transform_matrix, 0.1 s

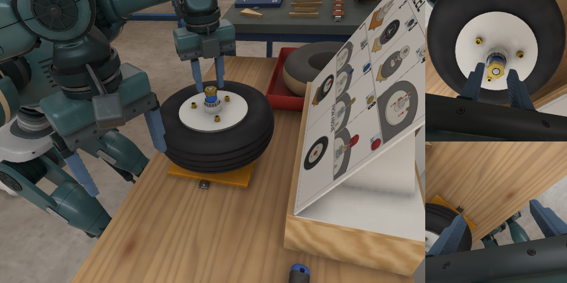R 460 -311 255, 1 0 -100, -50 -87 -1, 97. L 477 -12 206, 0 0 -100, 82 57 0, 35. Base. Camera 685 -541 529, -29 70 -65, 95 30 -10
right matrix: 0.867 -0.499 0.008 0.460 -0.499 -0.867 0.001 -0.311 0.006 -0.005 -1.000 0.255; gripper: 0.097
left matrix: -0.571 0.821 -0.001 0.477 0.821 0.571 -0.004 -0.012 -0.002 -0.003 -1.000 0.206; gripper: 0.035
base: 0.000 0.000 0.000

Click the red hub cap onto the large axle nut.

left matrix: -0.686 0.727 -0.001 0.477 0.727 0.686 -0.004 -0.012 -0.002 -0.003 -1.000 0.217
